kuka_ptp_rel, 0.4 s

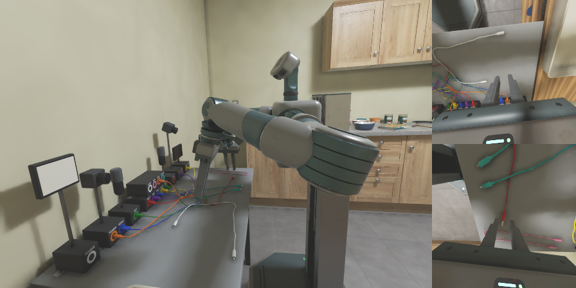R joints 95 34 -105 141 -90 93 28, 368 -197 886, -5 -27 -96, 98 -20 0, 30. L joints 111 91 -92 139 -88 92 -132, 403 440 1023, 27 0 -96, 0 100 0, 23. Torso joints 668. Base. Camera 235 1039 1301, 17 -96 -20, -99 -16 -6

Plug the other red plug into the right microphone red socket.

R: PTP_REL {A1 -4.56, A2 1.21, A3 -4.36, A4 -1.00, A5 -7.71, A6 -1.60, A7 -0.30}
L: PTP_REL {A1 -0.04, A2 0.08, A3 -0.09, A4 0.03, A5 -0.10, A6 -0.10, A7 -0.05}
